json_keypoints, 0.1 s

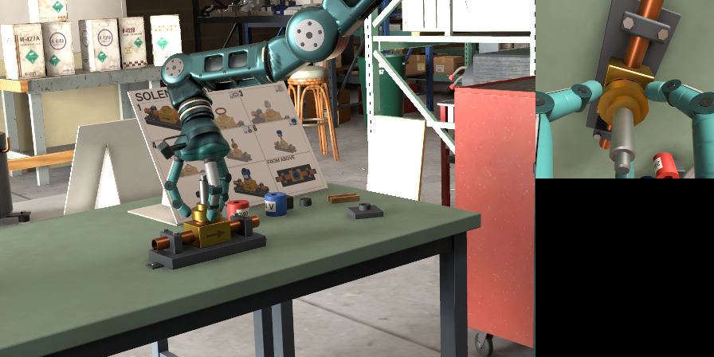R 508 148 82, 0 0 -100, 85 -53 0, 50, tips 0 -35 152, 28 16 152, -29 17 152. Base. Camera -461 1349 444, 56 -81 -20, -83 -56 -5
{"arm": {"points": [508.2, 147.6, 202.5, 478.8, 166.8, 82.5, 538.1, 129.3, 82.5], "thumb": [0.0, -34.8, 152.4], "index": [27.8, 16.0, 151.9], "middle": [-28.9, 16.7, 152.5]}, "base": [0.0, 0.0, 0.000]}

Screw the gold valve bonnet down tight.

{"arm": {"points": [508.1, 147.7, 201.4, 487.4, 175.9, 81.4, 529.7, 120.3, 81.4], "thumb": [0.0, -35.1, 152.3], "index": [25.6, 14.5, 152.9], "middle": [-30.4, 17.0, 152.3]}, "base": [-0.1, 0.0, 0.000]}
